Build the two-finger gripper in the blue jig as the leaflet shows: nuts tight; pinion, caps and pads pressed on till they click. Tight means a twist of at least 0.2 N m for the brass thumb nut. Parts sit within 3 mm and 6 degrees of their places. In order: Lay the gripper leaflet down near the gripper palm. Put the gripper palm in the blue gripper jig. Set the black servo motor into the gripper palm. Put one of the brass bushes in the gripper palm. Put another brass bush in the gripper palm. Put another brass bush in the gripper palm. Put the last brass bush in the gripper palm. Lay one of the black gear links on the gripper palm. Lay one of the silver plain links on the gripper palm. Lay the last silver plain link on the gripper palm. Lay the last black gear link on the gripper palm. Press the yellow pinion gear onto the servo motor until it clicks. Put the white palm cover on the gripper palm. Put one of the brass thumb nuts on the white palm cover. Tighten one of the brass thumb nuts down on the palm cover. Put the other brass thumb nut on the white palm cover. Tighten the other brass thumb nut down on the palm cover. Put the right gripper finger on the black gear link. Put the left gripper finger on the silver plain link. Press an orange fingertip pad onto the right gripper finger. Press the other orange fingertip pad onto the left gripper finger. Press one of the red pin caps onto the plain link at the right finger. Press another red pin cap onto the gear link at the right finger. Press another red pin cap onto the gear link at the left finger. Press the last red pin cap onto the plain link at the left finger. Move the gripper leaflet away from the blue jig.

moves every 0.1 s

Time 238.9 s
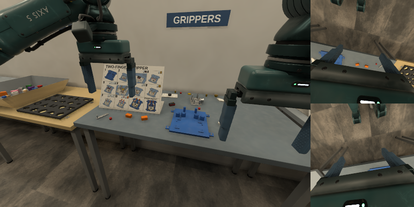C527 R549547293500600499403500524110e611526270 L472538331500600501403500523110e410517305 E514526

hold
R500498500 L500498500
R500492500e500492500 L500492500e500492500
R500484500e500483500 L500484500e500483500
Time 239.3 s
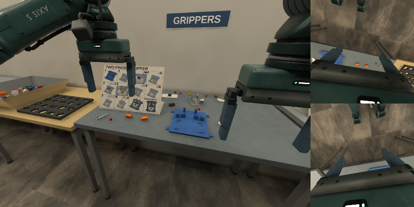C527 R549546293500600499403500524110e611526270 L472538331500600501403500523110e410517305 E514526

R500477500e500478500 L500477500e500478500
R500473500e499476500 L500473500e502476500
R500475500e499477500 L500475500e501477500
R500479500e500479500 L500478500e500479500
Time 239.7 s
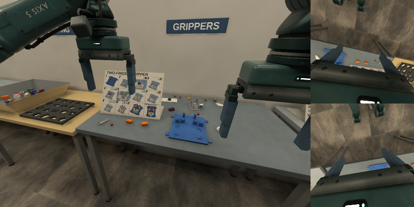C527 R549545293500600499403500524110e610526270 L472536331500600501403500523110e411517305 E514526

R500480500e500479500 L500480500e500479500
R500479500e500479500 L500479500e500479500
R500479500e500479500 L500479500e500479500
R500481500e500480500 L500481500e499480500
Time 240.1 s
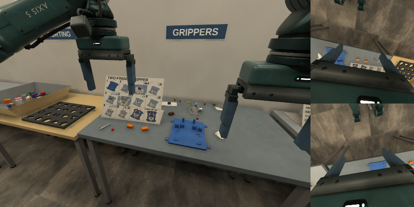C527 R549545293500600499403500524110e610526270 L472536332500600501403500523110e411517305 E514526

R500487500e502483500 L500487500e498483500
hold
hold
R500500500
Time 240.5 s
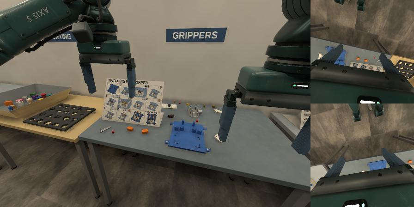C527 R549547293500600499403500524110e611526270 L472538331500600501403500523110e410517305 E514526

hold
hold
hold
B503502499
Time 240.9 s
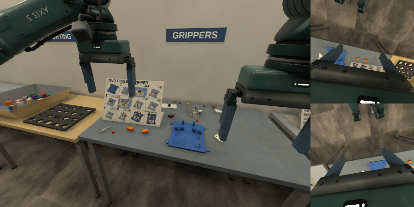C527 R549547293500600499403500524110e611525270 L472538331500600501403500523110e410517305 E514526

B507506497
B512510495
B516514493
B520518492
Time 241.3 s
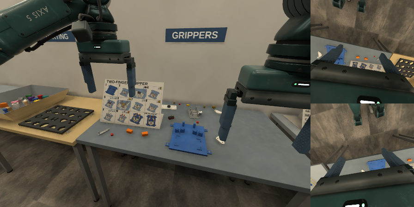C527 R549547293500600499403500524110e611525270 L472538331500600501403500523110e410517305 E514526

B524521490
B529524488
B532527486
B535530485
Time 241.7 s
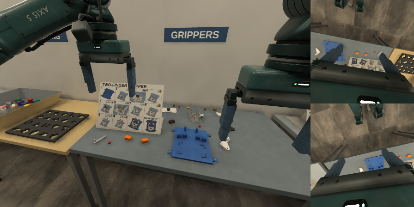C527 R549547293500600499403500524110e612525269 L472538331500600501403500523110e411516302 E514526

B538532484
L500500500 B541534483
B542536483
B544538482
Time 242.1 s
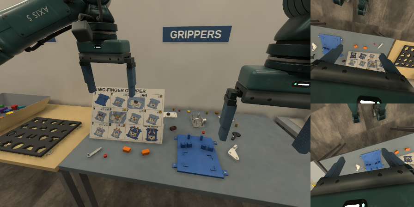C527 R549547293500600499403500524110e611525270 L472538331500600501403500523110e410516305 E514526

B545538481
B546538481
B545538481
B544537481
